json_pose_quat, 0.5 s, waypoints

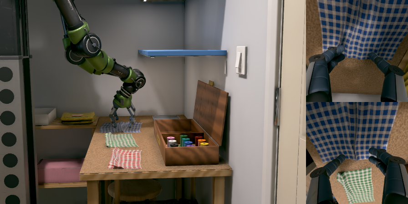R 366 113 34, 0 0 -100, 100 -2 0, 57, tips 0 -37 145, 12 36 147, -12 36 146. L 374 305 35, 0 0 -100, -100 2 0, 58, tips 0 38 145, 12 -37 147, -12 -37 147. Base. Camera 364 -1769 410, 8 99 -14, 100 -8 -1
{"right": {"position": [0.366, 0.113, 0.034], "rotation": [0.001, 0.713, 0.701, 0.002], "gripper": 0.057, "thumb": [0.000, -0.037, 0.145], "index": [0.012, 0.036, 0.147], "middle": [-0.012, 0.036, 0.146]}, "left": {"position": [0.374, 0.305, 0.035], "rotation": [0.003, 0.700, -0.714, 0.000], "gripper": 0.058, "thumb": [0.000, 0.038, 0.145], "index": [0.012, -0.037, 0.147], "middle": [-0.012, -0.037, 0.147]}, "base": [0.000, 0.000, 0.000]}

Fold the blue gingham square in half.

{"right": {"position": [0.375, 0.114, 0.039], "rotation": [0.025, 0.713, 0.700, 0.027], "gripper": 0.047, "thumb": [0.000, -0.033, 0.145], "index": [0.012, 0.032, 0.147], "middle": [-0.012, 0.032, 0.146]}, "left": {"position": [0.386, 0.305, 0.040], "rotation": [-0.027, 0.703, -0.711, 0.028], "gripper": 0.046, "thumb": [0.000, 0.032, 0.145], "index": [0.012, -0.032, 0.147], "middle": [-0.012, -0.030, 0.147]}}
